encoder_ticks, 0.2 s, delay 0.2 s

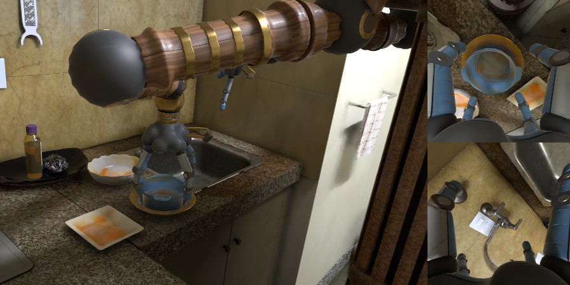R joints -65 81 99 126 153 73 17, 759 -167 304, 78 11 -61, -8 99 7, 195, tips 0 -109 179, 145 0 158, 0 110 178, -146 0 157. L joints 73 80 -114 131 65 -76 58, 475 301 99, 3 -4 -100, -100 9 -4, 179, tips 0 96 178, 101 0 180, 0 -102 179, -77 -1 181. Torso joints 457. Camera -207 979 580, 57 -74 -35, -76 -64 10
1305,2974,3171,3483,3789,2876,2238,195,0,-109,179,145,0,158,0,110,178,-146,0,157,2881,2955,747,3541,2787,1179,2707,179,0,96,178,101,0,180,0,-102,179,-77,-1,181,457

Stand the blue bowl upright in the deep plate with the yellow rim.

1306,2975,3170,3482,3787,2876,2238,195,0,-110,179,146,0,158,0,110,178,-145,0,158,2914,3021,828,3606,2884,1151,2706,195,0,110,178,109,0,179,0,-109,179,-110,0,179,456
